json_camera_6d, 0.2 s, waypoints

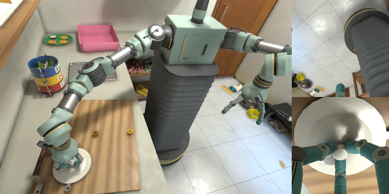R -310 272 673, -10 72 69, 61 -51 61, 17, tips 0 -16 145, 14 8 145, -14 8 145. L 424 58 722, -10 72 69, -98 5 -20, 142, tips 0 82 147, 71 -41 147, -71 -41 147. Base. Camera 732, 10 -72 -69
{"right": {"position": [-0.310, 0.272, 0.673], "rotation": [-0.786, -0.483, 0.386, 0.610, -0.505, 0.611], "gripper": 0.017, "thumb": [0.000, -0.016, 0.145], "index": [0.014, 0.008, 0.145], "middle": [-0.014, 0.008, 0.145]}, "left": {"position": [0.424, 0.058, 0.722], "rotation": [0.181, 0.696, -0.695, -0.978, 0.053, -0.201], "gripper": 0.142, "thumb": [0.000, 0.082, 0.147], "index": [0.071, -0.041, 0.147], "middle": [-0.071, -0.041, 0.147]}, "base": [0.000, 0.000, 0.000]}

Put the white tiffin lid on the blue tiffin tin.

{"right": {"position": [-0.310, 0.269, 0.669], "rotation": [-0.786, -0.483, 0.386, 0.610, -0.505, 0.611], "gripper": 0.002, "thumb": [0.000, 0.002, 0.135], "index": [-0.009, -0.005, 0.129], "middle": [0.009, -0.006, 0.129]}, "left": {"position": [0.424, 0.059, 0.722], "rotation": [0.181, 0.697, -0.694, -0.978, 0.053, -0.201], "gripper": 0.142, "thumb": [0.000, 0.082, 0.147], "index": [0.071, -0.041, 0.147], "middle": [-0.071, -0.041, 0.147]}, "base": [0.000, 0.000, 0.000]}
